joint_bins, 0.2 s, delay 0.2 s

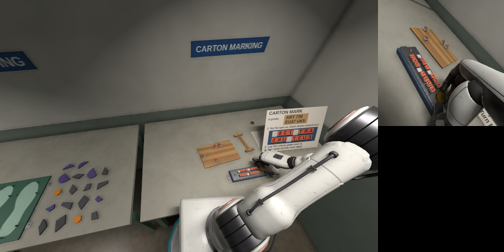R joints 64 34 117 35 60 -159, 361 -317 24, 2 1 -100, 80 60 2, 14, tips 24 39 155, 25 87 157, 9 62 105, -14 57 94, -30 55 85. Torso joints 560. Base. Camera 20 151 826, 67 -3 -74, -5 -100 0

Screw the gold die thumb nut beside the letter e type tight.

128 128 128 128 128 128 0 128 134 125 129 123 124 128 128 127 128 128 127 128 129 127 128 128 128 128
